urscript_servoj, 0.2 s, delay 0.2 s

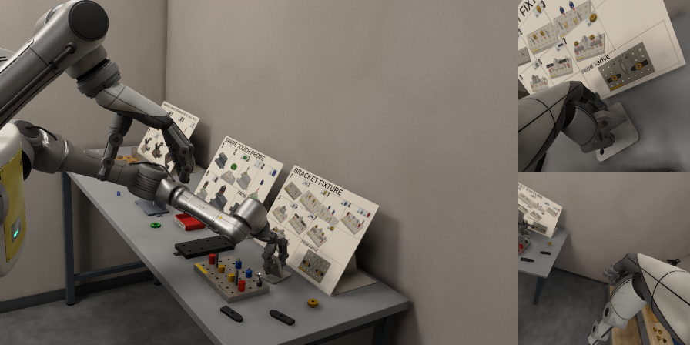R joints 12 109 37 103 -72 96 -153, 399 -396 541, 0 0 -100, 100 0 0, 104, tips 9 -10 133, 25 112 135, 7 113 135, -11 113 131. L joints 61 32 -68 69 33 -78 92, 810 215 27, 0 0 -100, -80 -59 0, 30, tips 15 -28 134, 26 -74 136, 7 -74 135, -11 -43 71. Torso joints 768. Base. Camera 380 -1227 815, 23 92 -31, 97 -22 7
servoj([0.2092, 1.9110, 0.6391, 1.8035, -1.2612, 1.6706, -2.6661]) # right
rq_move(0) # right
set_thumb([0.009, -0.010, 0.133]) # right
set_index([0.025, 0.112, 0.135]) # right
set_middle([0.007, 0.113, 0.135]) # right
set_ring([-0.011, 0.113, 0.131]) # right
servoj([1.0724, 0.5608, -1.1914, 1.2095, 0.5744, -1.3558, 1.6063]) # left
rq_move(181) # left
set_thumb([0.015, -0.028, 0.134]) # left
set_index([0.026, -0.074, 0.136]) # left
set_middle([0.007, -0.074, 0.135]) # left
set_ring([-0.011, -0.043, 0.071]) # left
set_torso([0.768])
set_base([0.000, 0.000, 0.0000])

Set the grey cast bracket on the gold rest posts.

rq_move(217) # left
set_thumb([0.016, -0.035, 0.134]) # left
set_index([0.026, -0.064, 0.136]) # left
set_middle([0.007, -0.067, 0.135]) # left
set_ring([-0.011, -0.044, 0.070]) # left
